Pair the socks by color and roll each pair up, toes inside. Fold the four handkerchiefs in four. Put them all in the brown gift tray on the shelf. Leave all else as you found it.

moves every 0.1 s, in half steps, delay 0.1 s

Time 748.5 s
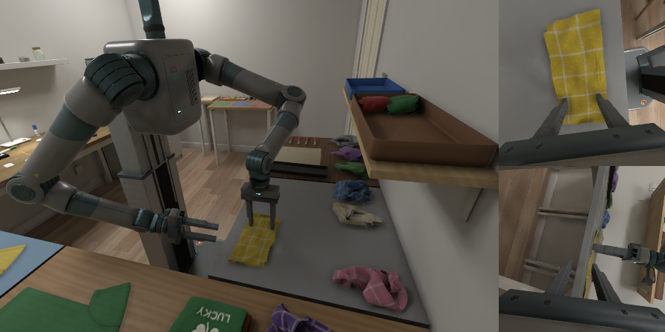C527 R462654416597526496526403499048e330586408 L504653421501600500404501529070e540554490

L490504505500474502500
L490504503498468502500
L488504505500466500500
L488504505500466500500
L488504505500466502500
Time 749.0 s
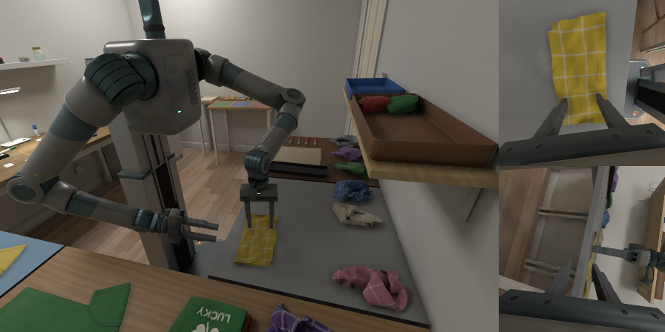C527 R462654416597526496526403499048e330586408 L502653421501600500400501507070e540557492

L490504505500466502500
L488504505500466502500
L486504505500468500500
L484504503500468500500
L484504499500466502500
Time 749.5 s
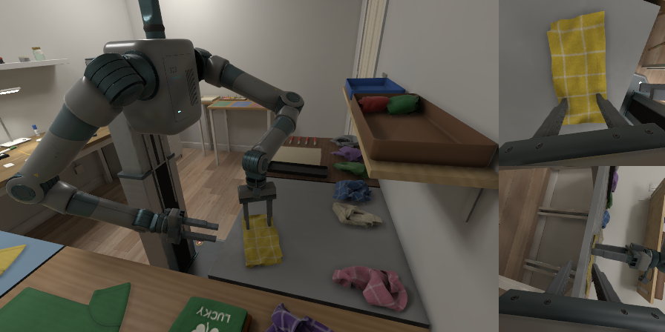C527 R462654416597526496526403499048e330586408 L500653422501600500402501482070e538560493

L482504497500466502500
L480504497500466502500
L478504498498468500500
L480504497498466500500
L480502495498466502500
